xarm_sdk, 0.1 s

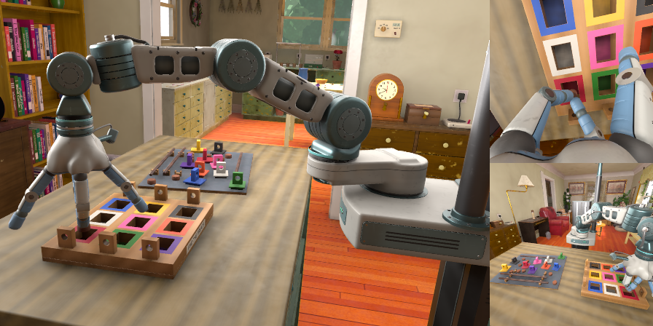R 656 355 67, 0 0 -100, -59 80 0, 0, tips 0 -8 157, 109 0 150, 0 10 157, -109 0 150. Base. Camera 230 978 396, 19 -94 -29, -98 -21 4
arm.set_servo_cartesian([655.7, 354.7, 66.8, -179.8, -0.1, -143.6])
arm.set_gripper_position(0)
arm.move_thumb(0.0, -8.3, 157.0)
arm.move_index(109.2, 0.0, 149.7)
arm.move_middle(0.0, 10.4, 157.3)
arm.move_ring(-109.2, 0.0, 149.7)
base.move(0.0, 0.0, 0.0)

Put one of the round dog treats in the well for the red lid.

arm.set_servo_cartesian([656.1, 354.4, 64.0, -179.8, 0.0, -143.6])
arm.move_thumb(0.0, -5.6, 155.8)
arm.move_middle(0.0, 5.4, 155.0)
arm.move_ring(-109.1, 0.0, 149.7)
base.move(0.2, 0.0, 0.0)
